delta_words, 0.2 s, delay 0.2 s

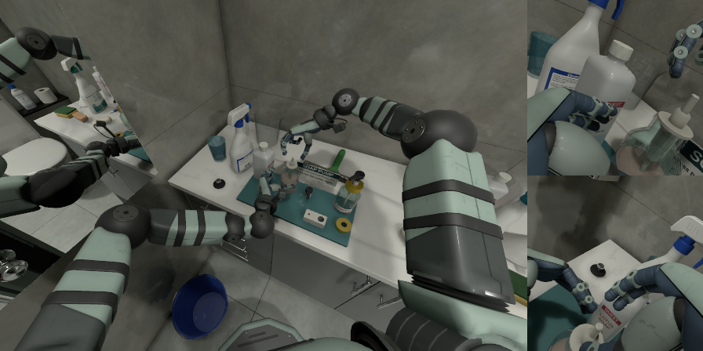R 95 419 466, -18 93 -32, -95 -7 31, 44, tips 13 11 104, 20 67 105, 6 68 105, -8 34 55. L 58 497 431, 72 26 64, 66 0 -75, 81, tips 13 9 104, 17 -86 105, 3 -88 105, -11 -88 102. Base. Head -12 48. Camera 607, 0 75 67, 100 0 0

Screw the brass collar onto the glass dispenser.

R right 12 up 29 near 22 open 16t500492500i500508500m500508500r500500500 L right 0 tipaway 0t500502500i500496499m500498500r500498500
